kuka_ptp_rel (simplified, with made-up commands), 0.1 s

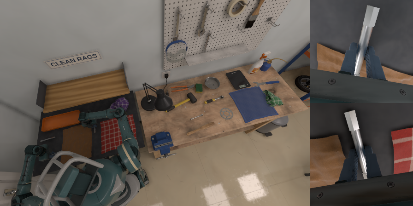R joints 83 16 -94 75 -94 82 -103, 518 -44 13, 1 1 -100, -28 -96 -1, 15. L joints 54 54 -48 100 71 -104 112, 463 316 49, 0 1 -100, 97 -23 0, 18. Torso joints 423. Base. Camera -163 -302 1218, 41 -23 -88, -55 -83 -4

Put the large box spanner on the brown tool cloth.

R: GRIP(9.7)
L: PTP_REL {A1 1.45, A2 -0.60, A3 -2.55, A4 1.55, A5 0.66, A6 0.52, A7 2.59}
L: GRIP(12.2)
